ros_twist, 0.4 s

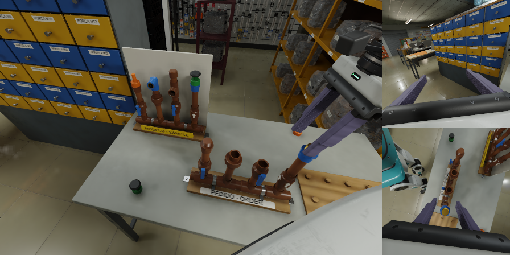R 265 -371 323, 10 18 -98, 87 -49 0, 61. L 415 485 243, 96 20 -21, 21 -98 0, 128. Base. Head -24 45. Camera 144 -33 606, 65 -29 -71, -41 -91 0

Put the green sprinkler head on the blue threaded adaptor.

right_twist: {linear: {x: 0.104, y: 0.209, z: -0.033}, angular: {x: 0.01, y: 0.00, z: -0.07}}
right_gripper: {position: 0.061}
left_twist: {linear: {x: 0.000, y: 0.000, z: 0.000}, angular: {x: 0.00, y: 0.00, z: 0.00}}
left_gripper: {position: 0.128}
cmd_vel: {linear: {x: 0.000, y: 0.000}, angular: {z: 0.000}}
head: {pan: 0.00, tilt: 0.00}
